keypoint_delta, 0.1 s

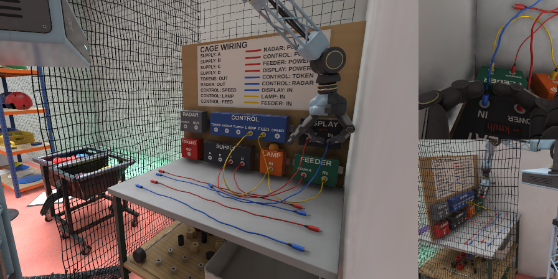R 422 185 771, 14 99 4, -86 10 49, 13, tips 0 -19 158, 30 123 159, 0 18 160, -30 125 157. Base. Camera 390, 0 22 98, 100 0 0

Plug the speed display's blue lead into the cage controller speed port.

R484481476504499500496500504t500499500i500502498m500500500r500500500 B500500500
